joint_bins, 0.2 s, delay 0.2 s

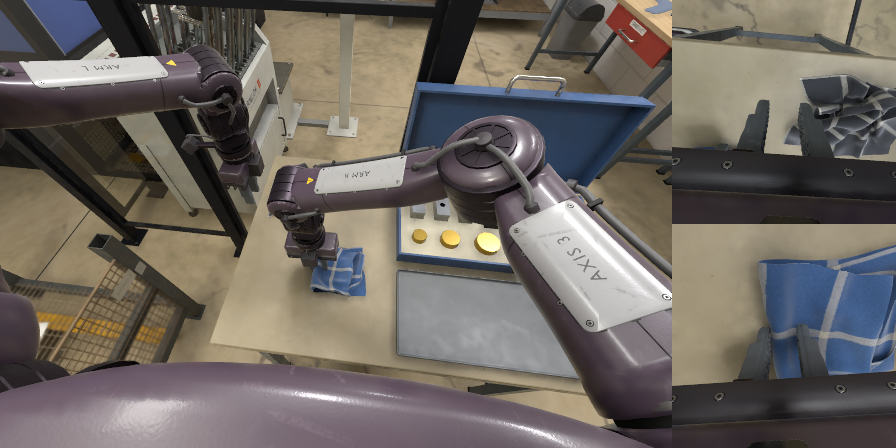R joints 89 -15 -121 69 -66 9 -4, 427 91 14, 0 -9 -100, 0 -100 9, 24. L joints 106 42 -119 87 -72 12 44, 537 263 137, 0 0 -100, 100 0 0, 28. Torso joints 769. Base. Head 7 56. Camera 128 11 648, 56 7 -83, 12 -99 0

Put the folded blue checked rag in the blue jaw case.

128 130 128 131 128 127 128 32 128 128 128 128 128 128 128 64 128 128 128 128 128 128
